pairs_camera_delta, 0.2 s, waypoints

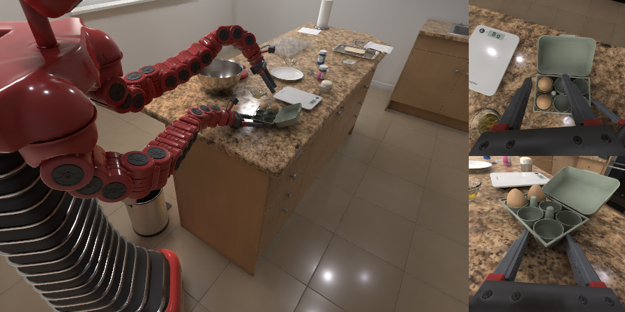R 103 -161 1251, 83 2 56, 44 59 -68, 60. L 177 -310 1227, 56 73 40, -22 59 -78, 52. Camera 1602, 3 -77 -64

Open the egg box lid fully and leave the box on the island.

R: position x=-27 y=+2 z=-18 rotation rx=-0.2 ry=+0.1 rz=+0.2 grip=-1 | L: position x=+2 y=+6 z=+5 rotation rx=+0.5 ry=-2.0 rz=+0.8
